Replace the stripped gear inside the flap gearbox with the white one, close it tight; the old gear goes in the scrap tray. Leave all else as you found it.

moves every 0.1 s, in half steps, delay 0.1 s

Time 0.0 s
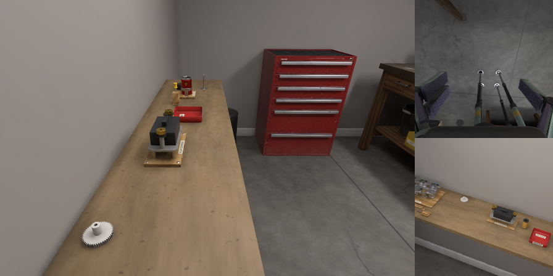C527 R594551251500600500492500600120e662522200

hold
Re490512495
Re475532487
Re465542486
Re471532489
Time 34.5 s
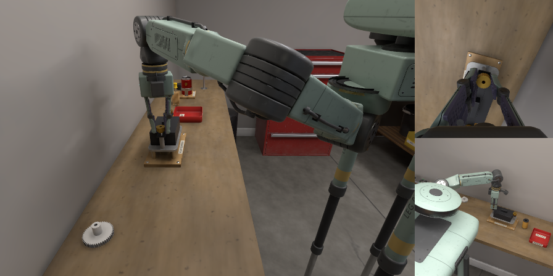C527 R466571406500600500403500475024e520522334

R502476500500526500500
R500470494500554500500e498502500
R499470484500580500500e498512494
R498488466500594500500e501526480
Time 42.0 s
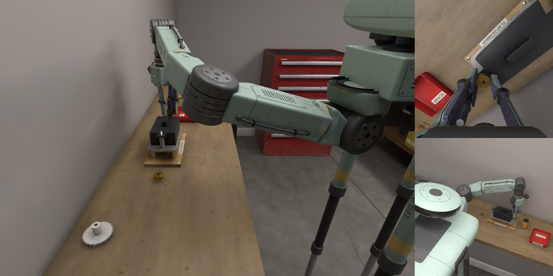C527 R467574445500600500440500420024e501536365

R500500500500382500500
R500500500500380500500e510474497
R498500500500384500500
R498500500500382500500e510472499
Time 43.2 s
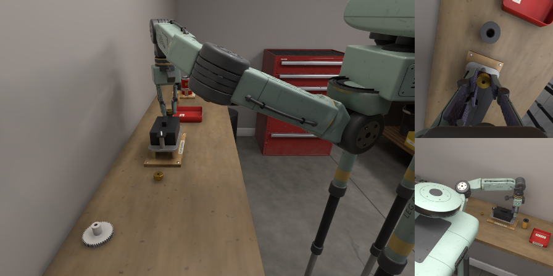C527 R467573445500600500590500544024e505526364

R498500498500380500500e500500500
R498500498500384500500e496506500
R498500498500382500500
R500500498500384500500e498504500
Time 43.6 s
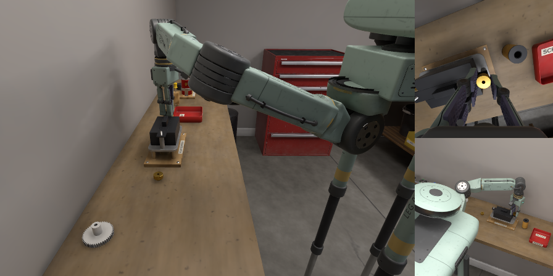C527 R467573445500600500521500598024e505526364

R500500498500382500500
R500500498500380500500e500500500
R500500498500380500500
R500500498500384500500
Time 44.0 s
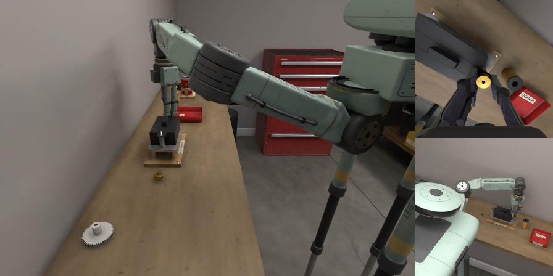C527 R467573445500600500437500578024e505526364

R500500500500384500500
R500500500500390500500
R500500500500430500500e502496500
hold
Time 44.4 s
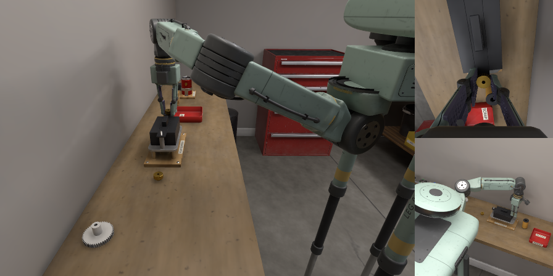C527 R467573445500600500400500503024e506522364

hold
R500500500500500500500
R500500500500508500510
R500500500500550500500
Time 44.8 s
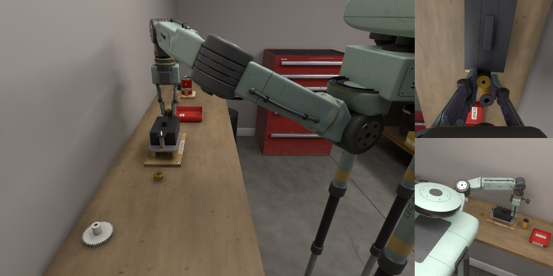C527 R467573445500600500400500492024e506523364

R500500500500594500500e488524501
R500500500500612500500
R500500500500618500500e488526501
R500502500500618500500
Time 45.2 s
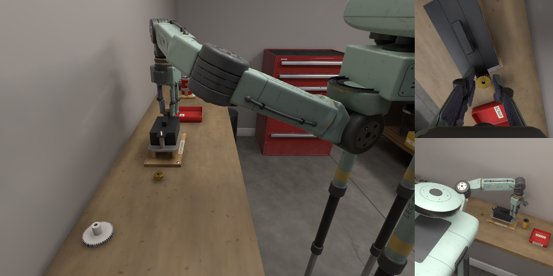C527 R467573445500600500412500548034e504527364

R500500500500620500500e490524503
R500500500500620500500
R500500500498620500500e492522504
R500500500500618500500
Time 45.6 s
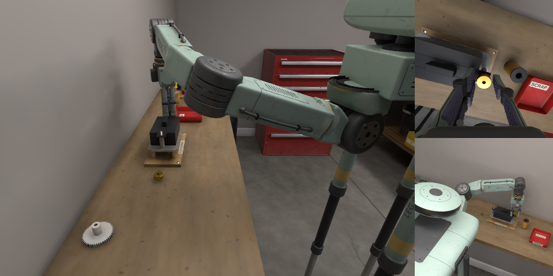C527 R466573444500600500483500599034e502533364

R500500500500620500500e496510502
R500500500500618500500e504490500
R500500500500618500500e502494500
R500500500500618500500
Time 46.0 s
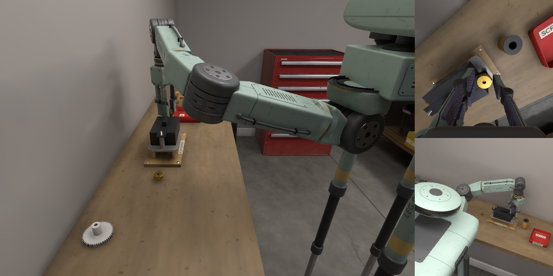C527 R466573445500600500566500575034e501535364

R500500502500620500500e500498502
R500502500500620500500e504488500
R500500498500616500500
R500500500500618500500e500500500
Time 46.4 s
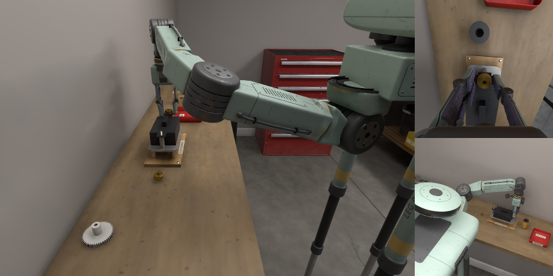C527 R466573444500600500599500485034e501536365

R500500502500618500500e504490498
R502498500500618500500
R500500500500618500500e498508500
R498502500500618500500e504490498
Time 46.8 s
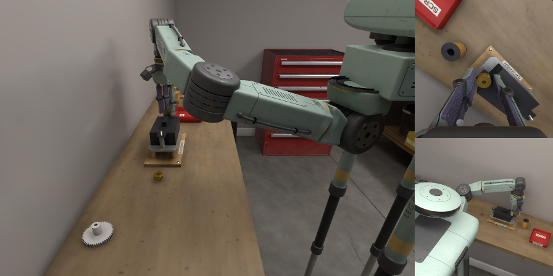C527 R467573445500600500559500420034e501536365

R500500500500620500500e502494498
R502498500500620500500
R500500500500608500483e502496498
R498502500500560500500e508478498
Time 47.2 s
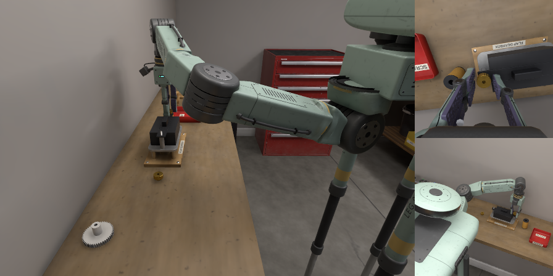C527 R467573445500600500473500404034e501536365

R500498498500506500500
R500500500502448500500e506488494
R500500500500404500500
R500500500500386500500e508476500
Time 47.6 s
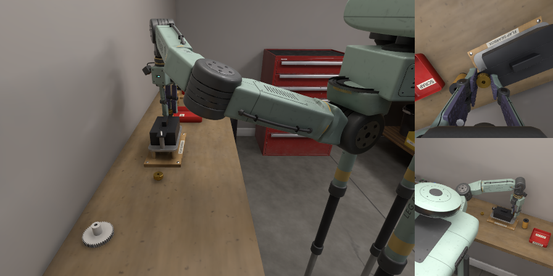C527 R467573445500600500465500406024e502533364

R500500500500382500500
R500500500500382500504e512472499
R500500500500384500500
R498500500500382500500
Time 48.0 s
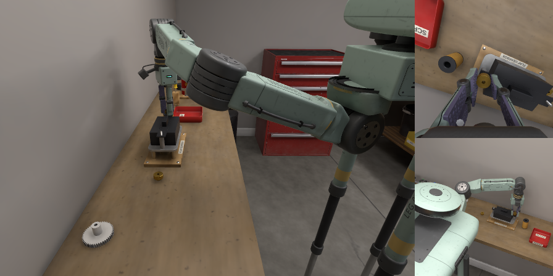C527 R467573444500600500548500412024e504528364

R498500500500382500500e502494500
R498500500500382500500e498502502
R498500500500384500500e496506502
R498500500500382500500
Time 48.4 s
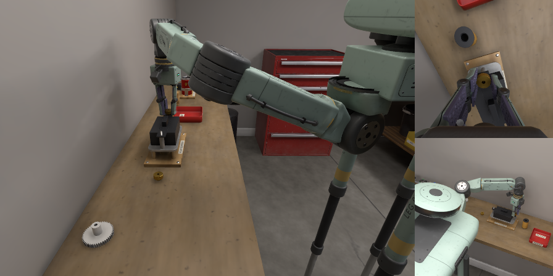C527 R467573445500600500598500482024e505526364

R498500500500382500500e498502502
R498500500500380500500
R498500500500384500500e498502502
R498500500500384500500
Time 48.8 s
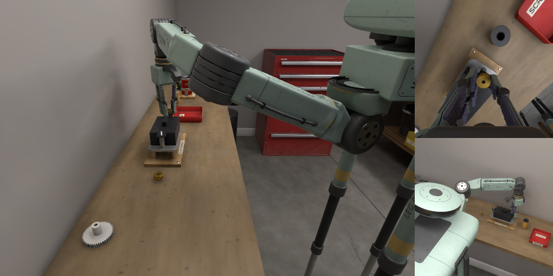C527 R467573445500600500576500565024e505526364

R498500500500382500500
R498500498500382500500e498506500
R498500498500382500500
R498500498500382500500e498506498
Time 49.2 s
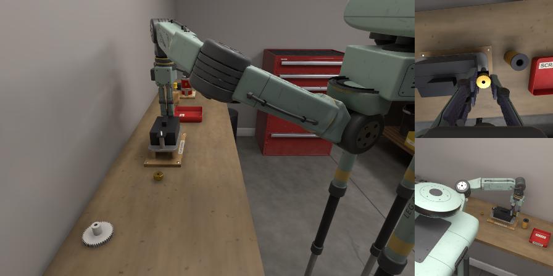C527 R467573445500600500498500600024e505526364

R498500498500380500500
R500500498500382500500
R500500498500382500500e498504500
R500500498500384500500
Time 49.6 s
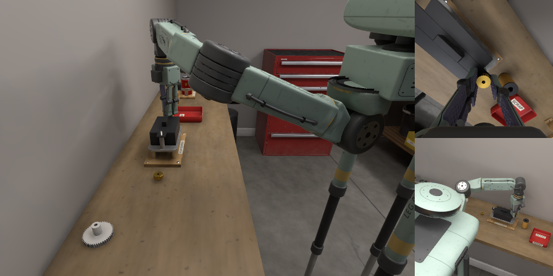C527 R467573445500600500421500562024e505525364

R500500498500392500500
R500500498500430500500
R500500498500476500500
hold
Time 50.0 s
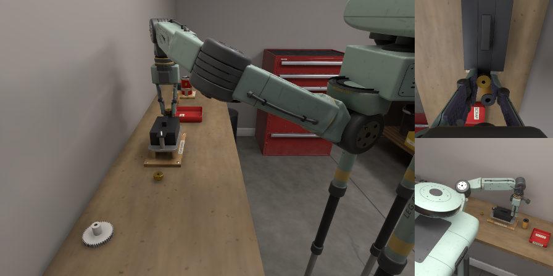C527 R467573445500600500400500494024e505524364

hold
R500500500500550500510e496508500
R500500500500600500500
R500500498500618500500e490526499
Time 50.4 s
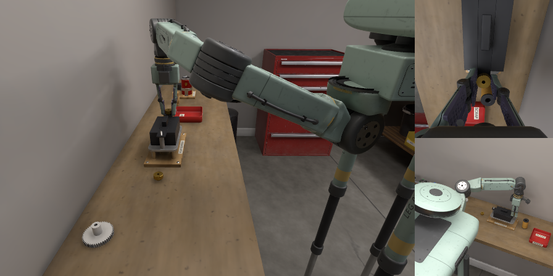C527 R467573445500600500400500506024e505525364

R500500500500618500500
R500500502500616500500e490524503
R500500500500618500500
R500500500500618500500e492520502
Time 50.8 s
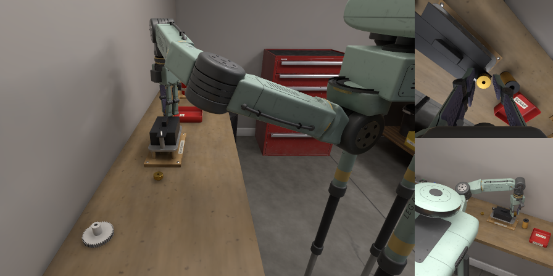C527 R466573445500600500451500587034e502532364

R500502500500618500500
R500500500500618500500
R500500500500620500500e498502502
R500500500498620500500e504486500
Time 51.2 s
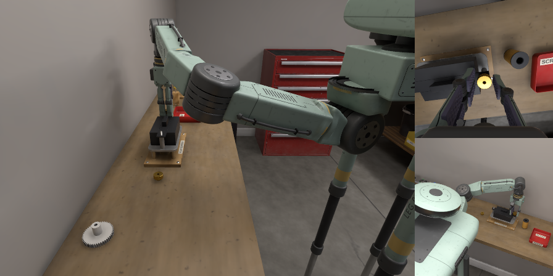C527 R466573444500600500527500596034e501536364

R502500500500620500500
R502500502500618500500e500502500
R498502500500616500500e506486498
R500500500500618500500
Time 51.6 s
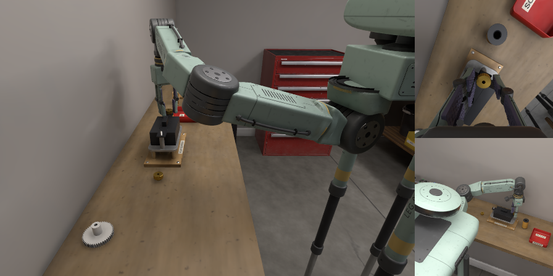C527 R467573445500600500592500539034e501536365

R500498500500618500500e496512502
R500500500500620500500e502492500
R500500500500616500500e504492496
R502500500500620500500
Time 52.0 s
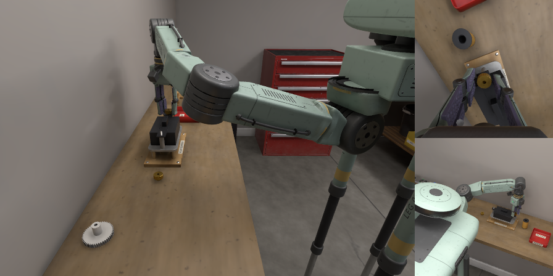C527 R466573445500600500588500453034e501535365

R500502500500618500500e502498498
R498500500500618500500e504488498
R500498498500616500500e498504500
R500500500500616500500e498504502
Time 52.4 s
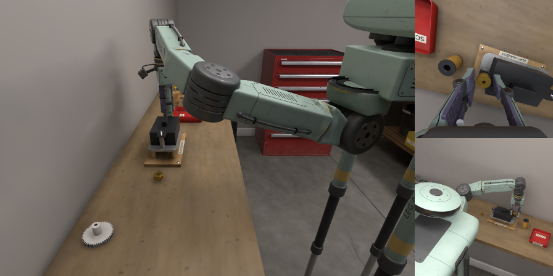C527 R466573444500600500518500402034e501535365

R500502500500610500483e504492498
R500500500500564500500
R500498500500506500500
R500500500500448500500e504488498
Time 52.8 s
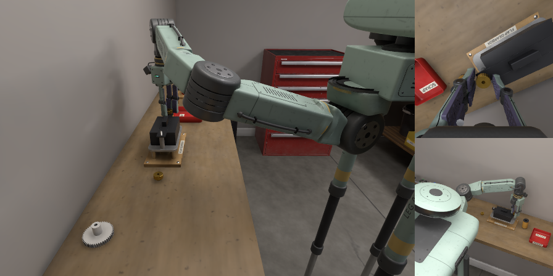C527 R467573444500600500449500414030e501534365

R500500500500404500500e508478496
R500500500500386500500
R500500500500382500500e510474499
R500500500500382500504
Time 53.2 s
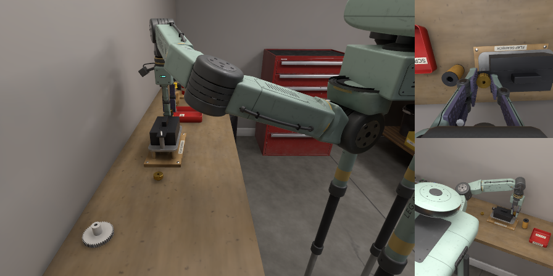C527 R467573445500600500506500400024e502531364

R498500500500384500500e512472499
R498500500500382500500
R498500500500382500500e502494500
R498500500498382500500
